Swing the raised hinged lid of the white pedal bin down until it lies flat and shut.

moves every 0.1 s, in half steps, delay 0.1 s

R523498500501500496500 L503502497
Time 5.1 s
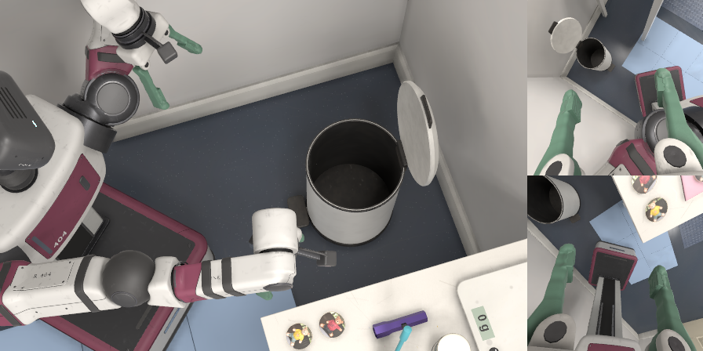C570 R487856337500600500452500412100e433816321 L446820410539590481454501411100e423801470

L507500495498498501500
L524498490494492500500
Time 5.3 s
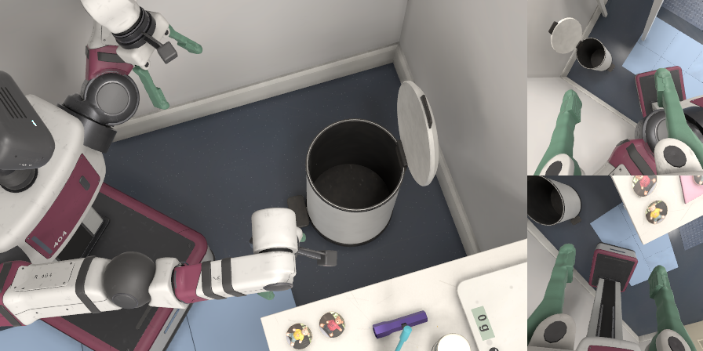C570 R488856337502600500452501412100e433817321 L446820410540590481454501411100e423802470

L550496480485484499500
L582494474475472500500
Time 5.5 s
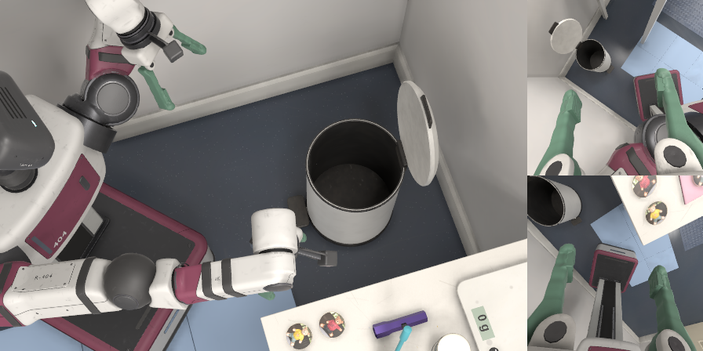C570 R488855337502600500452501412100e434818320 L449820409540589479458498409100e424802470

L615494466464460500500
L646500464454448501500
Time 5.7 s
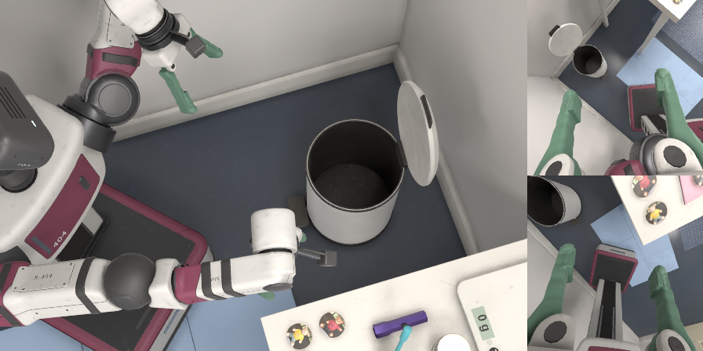C570 R488855337503600500452501412100e434818320 L459819407543587474469487406100e429802470

L673514468446438504500
L693536478441430506500
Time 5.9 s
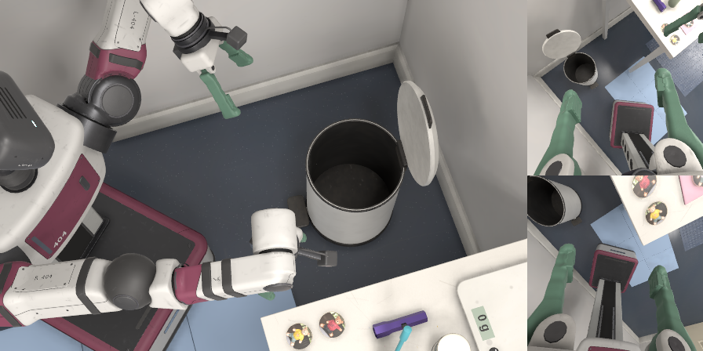C570 R488856337503600500452501412100e434818320 L476820404548582468490469405100e435804469

L713560498436418505500e609608490
L704596514443414513500e608632482
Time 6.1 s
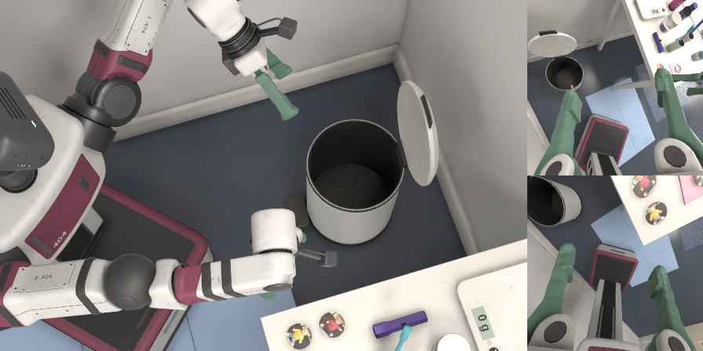C570 R488855337503600500452501412100e434818320 L498825404555576465517449416100e443810468

L688630528448414516500
L663654556456414513500
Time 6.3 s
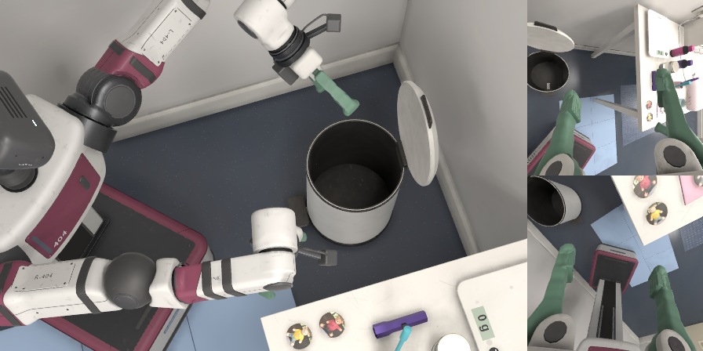C570 R488856337503600500452501412100e433818320 L519838407560573468545435439100e458828465

L627666579465418508500
L592672589472424505500
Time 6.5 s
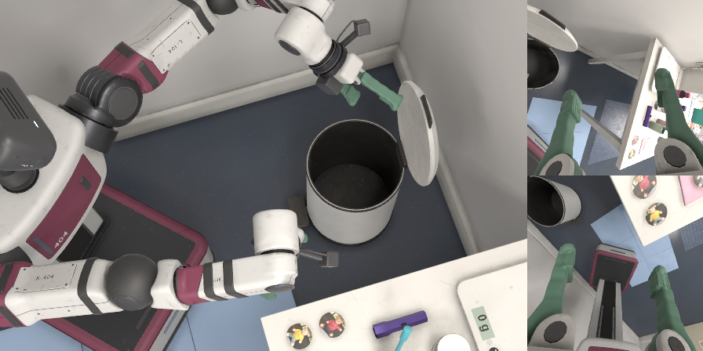C570 R488856337502600500452501412100e434818320 L535856414565572476564431467100e462840463

R513498502 L560666587479434505500
L535644577487448505500
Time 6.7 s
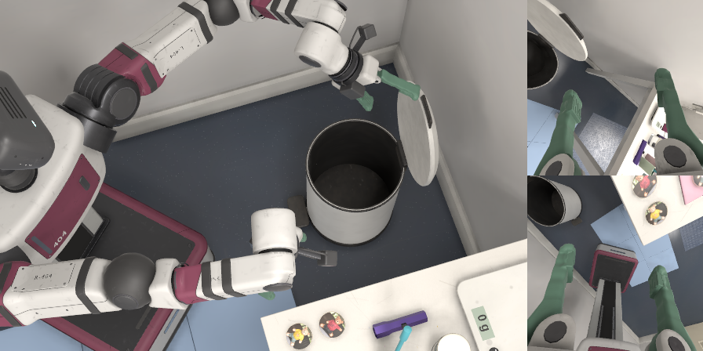C570 R488855337503600500452501412100e433818320 L543875424568572487572431492100e462850463

L516610560492462503500
L505570539496476501500
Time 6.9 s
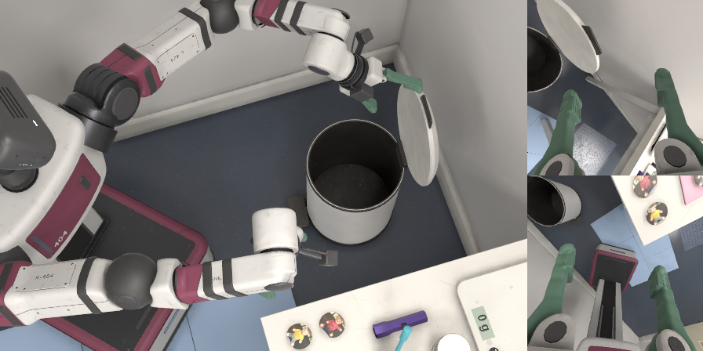C570 R488856337502600500452501412100e434818320 L546890432568573496573432508100e460858463

L502534518500488500500
hold
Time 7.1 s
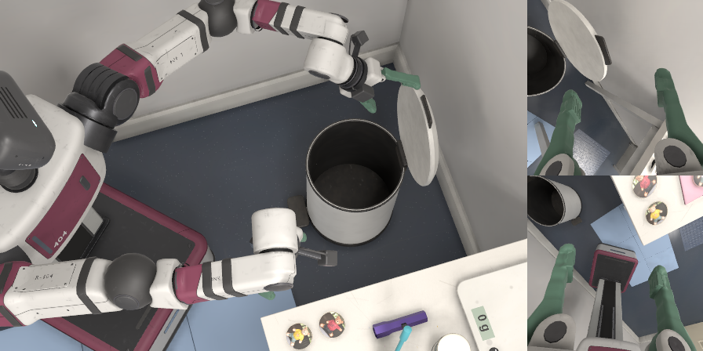C570 R488855337502600500452501412100e434818320 L545896436568573500573433514100e459861463

hold
hold
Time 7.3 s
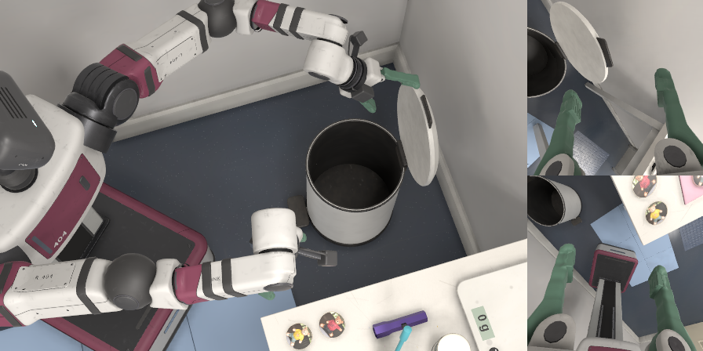C570 R488855337502600500452501412100e434818320 L545896436568573501572432515100e458862463

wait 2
L506504498
L508506497
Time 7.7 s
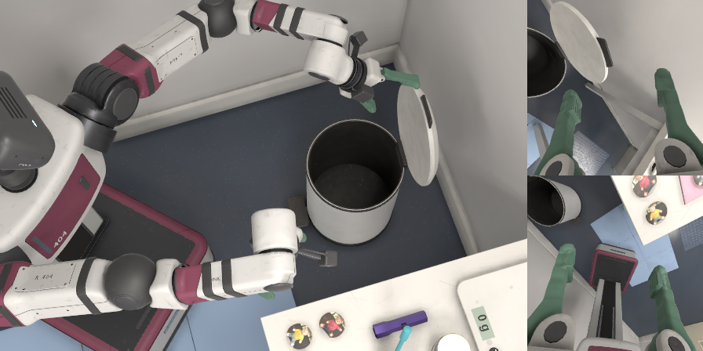C570 R488855337502600500452501412100e434818320 L545896436568573501572433515100e458862463

hold
hold
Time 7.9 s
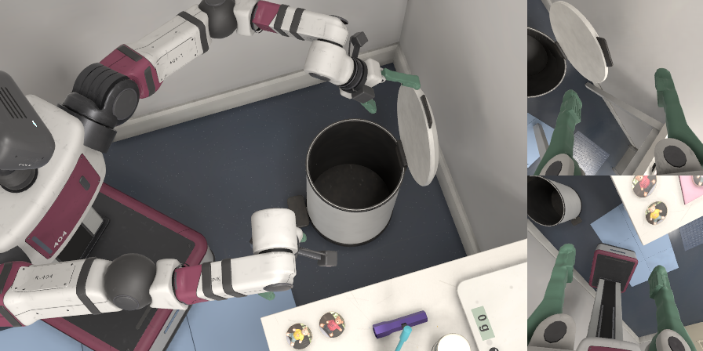C570 R488855337502600500452501412100e434818320 L546897436568573501572433515100e459862463

hold
R515502501 L506506498
R515516501e501518502 L506518498e489498517
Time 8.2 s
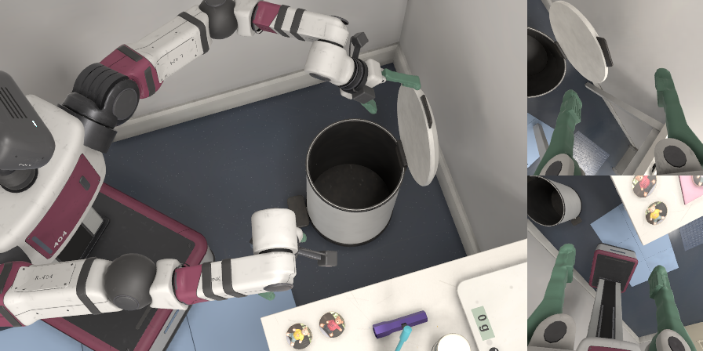C570 R488855337502600500452501412100e434818320 L546897436568573501572433515100e459862463

R515532501e501538502 L504534501e489514517
R515544501e502552499 L504548501e487524517
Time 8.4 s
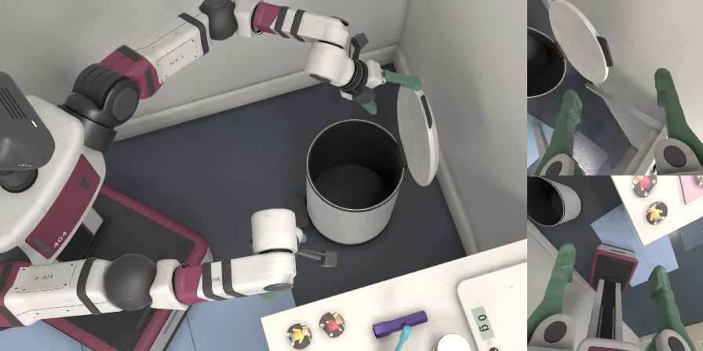C570 R488857337502600500452501412100e434820320 L546898435568573501572432515100e459864463

R515548501e504558499 L504552501e487526517
R513544500e502550499 L504546501e489524517
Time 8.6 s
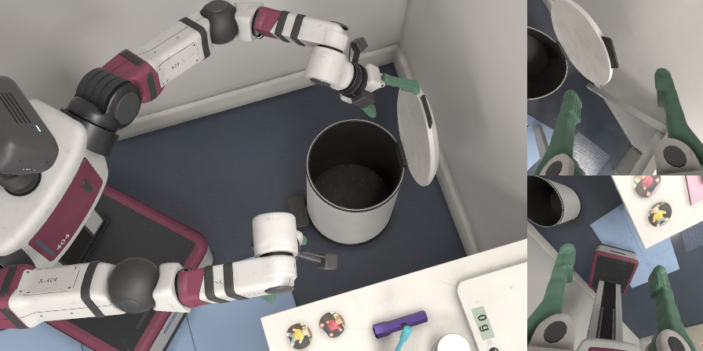C570 R488861337503600500452501412100e434825320 L546902436568573501572433515100e459869463

R513536500e499536504 L504538499e489520517
R513524500e495514510 L504526499e491512518
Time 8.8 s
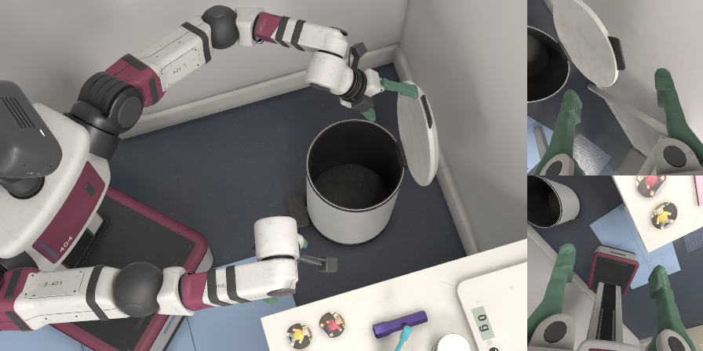C570 R488867337502600500452501412100e434831320 L546909436568573501572433515100e458874463

hold
hold
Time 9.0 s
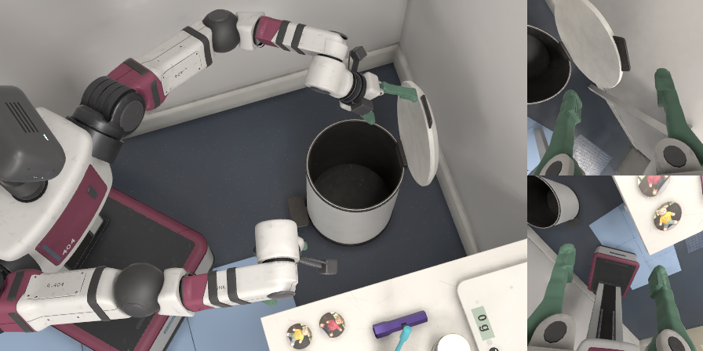C570 R488870337502600500452501412100e434833320 L546912436568573501572433514100e459877463

L504502499
hold
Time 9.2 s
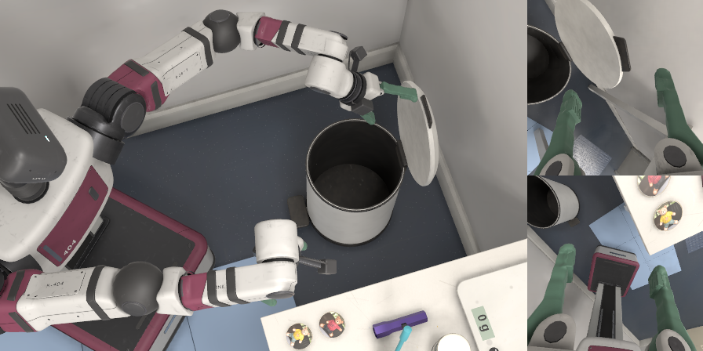C570 R488870337502600500452501412100e433832320 L546911436568573501572432514100e459877463

hold
L520508504500500500460
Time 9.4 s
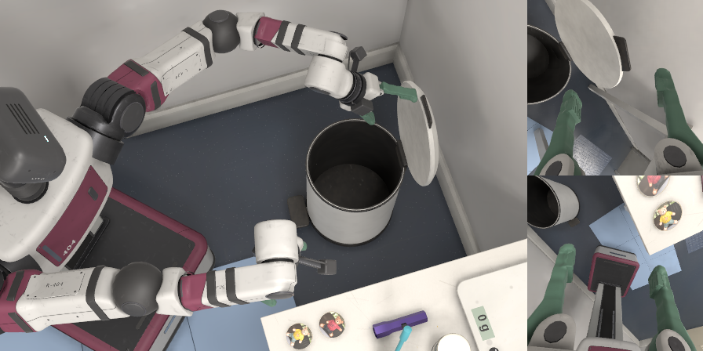C570 R488870337502600500452501412100e433833320 L546912436568573501572432514100e459877463

L536510507500500500460
L550516510500500500460
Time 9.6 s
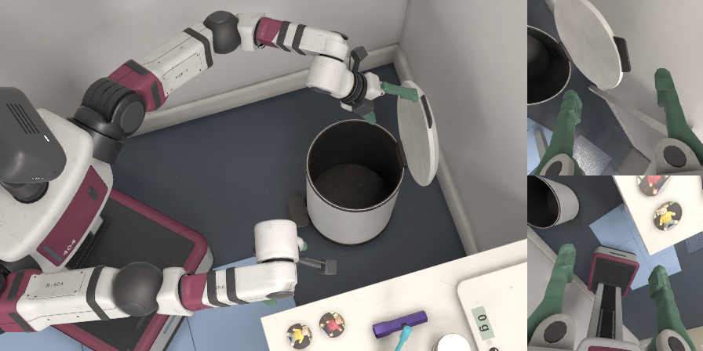C570 R488870337502600500452501412100e434833320 L547912436568573501572433514100e459878462

L559522511500500500500
L559532511500500500460
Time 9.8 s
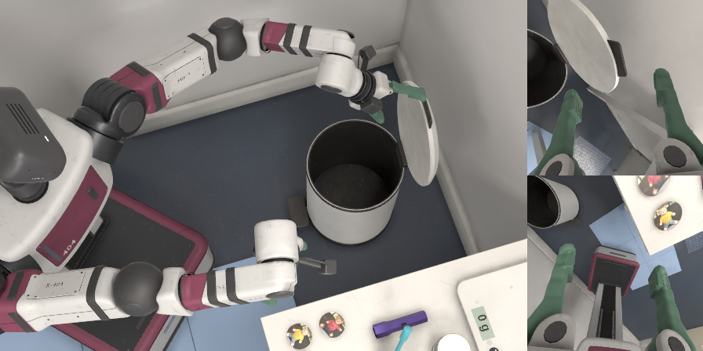C570 R488870337502600500452501412100e434833320 L551913437568573500573433514098e462880458

L550540510499498498462
L539550508
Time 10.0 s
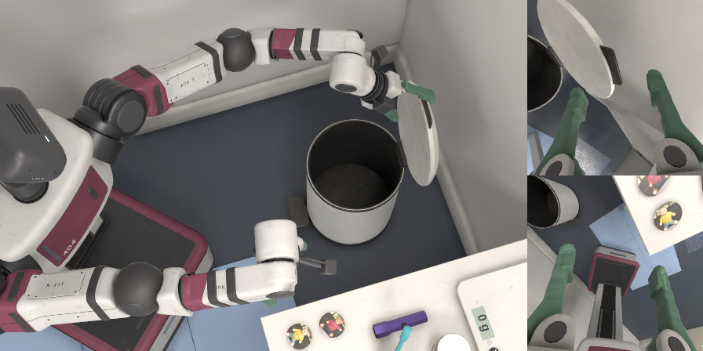C570 R488870337502600500452501412100e434833320 L558917438567574500573434514078e466881453

L527556505
L516546505502500499500
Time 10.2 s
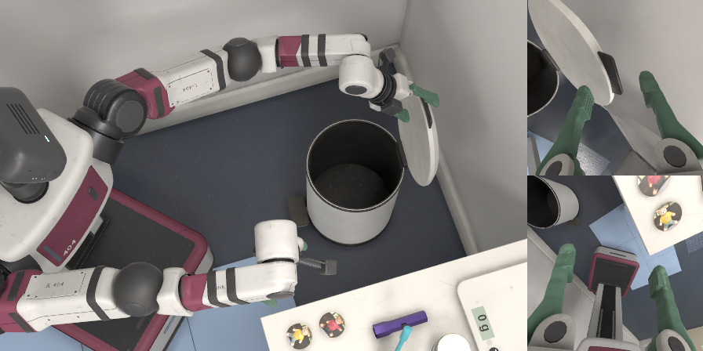C570 R488870337502600500452501412100e434833320 L562922439568574500573433515060e469883448

L506530504
L489514498496504499500
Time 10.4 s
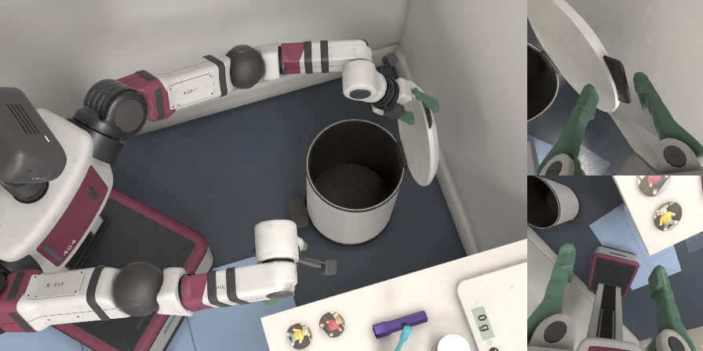C570 R488870337502600500452501412100e434833320 L564927439568574500573433515049e469884446

L470506493489508499500
L450506490485512501500
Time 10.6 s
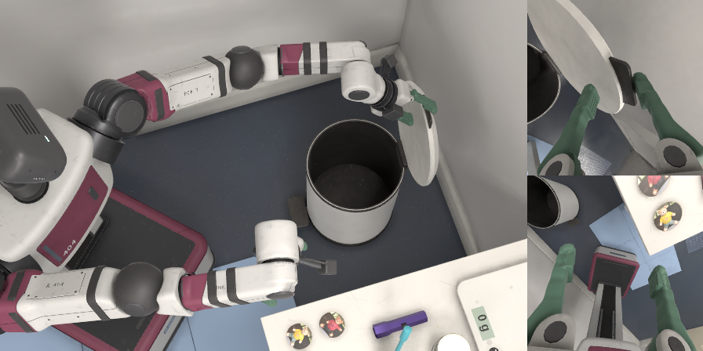C570 R488870337502600500452501412100e433833320 L562928439568574498573433515049e468886447

L433510485482516502500
L417518480477520502500
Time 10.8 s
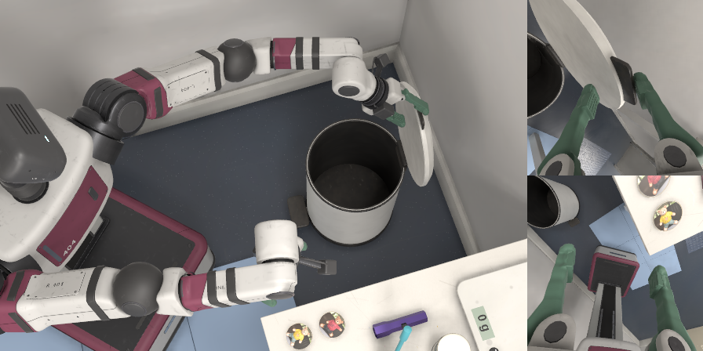C570 R488870337502600500452501412100e433833320 L557928438568573491573434515049e463887453

L407524477475520500500
L404534478475520500500
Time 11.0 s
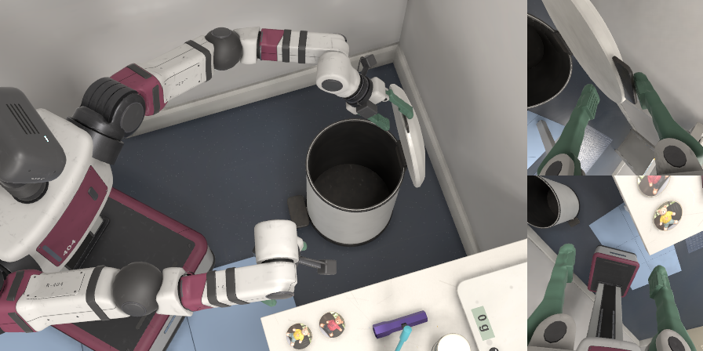C570 R488870337502600500452501412100e433833320 L548929436567572481575435515049e456888461

L404542478477520500500
L410550478480518498500
